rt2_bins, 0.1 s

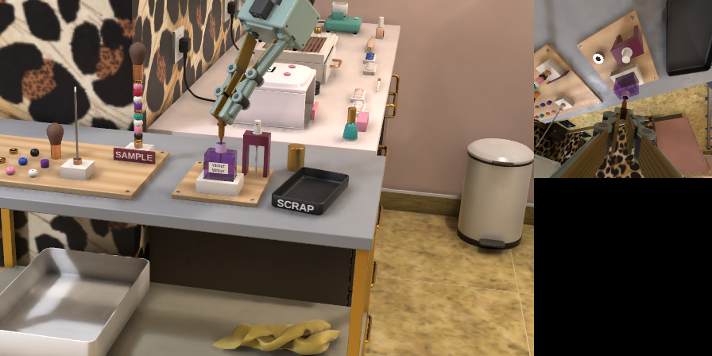R 673 -680 963, 35 54 -77, -84 55 0, 11. Camera 340 844 1424, 15 -92 -35, -98 -18 4

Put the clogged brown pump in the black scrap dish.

0 127 128 141 127 129 129 255
